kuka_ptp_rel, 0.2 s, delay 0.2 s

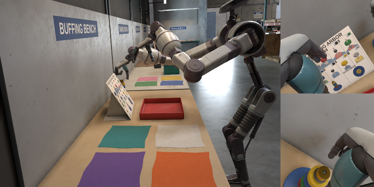R joints 84 15 -37 58 28 -74 21, 1005 -158 192, 0 -1 -100, 100 1 0, 57, tips 21 4 154, 22 110 155, 8 54 91. L joints 84 32 -39 106 41 -104 42, 776 151 376, 0 0 -100, -100 0 0, 119, tips 22 14 152, 30 -130 154, 6 -130 154. Torso joints 489. Base. Camera 614 2005 586, 10 -96 -24, -99 -9 -5

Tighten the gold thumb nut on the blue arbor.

R: PTP_REL {A1 -0.15, A2 -0.04, A3 -0.01, A4 -0.13, A5 -0.07, A6 0.25, A7 -0.01}
R: GRIP(48.6)
R: SET_thumb({thumb_x -0.1, thumb_y 2.4, thumb_z -0.2})
R: SET_index({index_x -0.1, index_y -4.1, index_z -0.2})
